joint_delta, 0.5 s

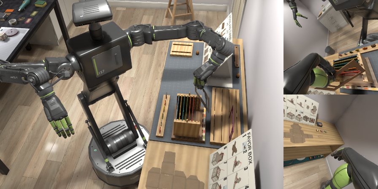R joints 16 114 13 122 104 -70 37, 374 -343 383, 0 0 -100, 100 0 0, 96, tips 15 -12 123, 21 106 124, 4 106 125, -13 107 122, -28 104 102. L joints 96 57 -77 75 125 -97 -84, 483 309 298, 14 -3 -99, 29 96 1, 0, tips 15 -39 125, 24 -52 126, 6 -53 126, -10 -42 59, -22 -41 54. Torso joints 464. Base. Camera 1189 -407 1332, -59 32 -74, 54 84 -7

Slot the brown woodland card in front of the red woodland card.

R502500501500502499500500 L497395488426509383303500t501492498i499504499m500503499r500500501l501500500
